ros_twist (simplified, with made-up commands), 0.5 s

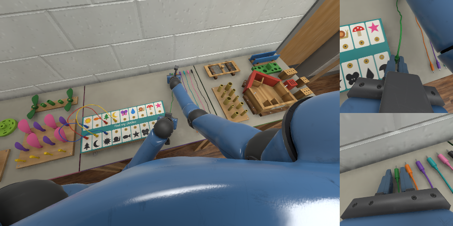R 792 -179 20, 86 -10 -50, -12 -99 0, 23. L 385 -72 115, 53 -22 -82, -38 -93 0, 11. Base. Camera 93 -13 769, 45 -9 -89, -20 -98 0

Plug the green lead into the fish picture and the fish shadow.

right_twist: {linear: {x: 0.001, y: 0.000, z: -0.006}, angular: {x: 0.00, y: 0.00, z: -0.01}}
right_gripper: {position: 0.000}
left_twist: {linear: {x: 0.000, y: 0.000, z: 0.000}, angular: {x: 0.00, y: 0.00, z: 0.00}}
left_gripper: {position: 0.000}
cmd_vel: {linear: {x: 0.000, y: 0.000}, angular: {z: 0.000}}
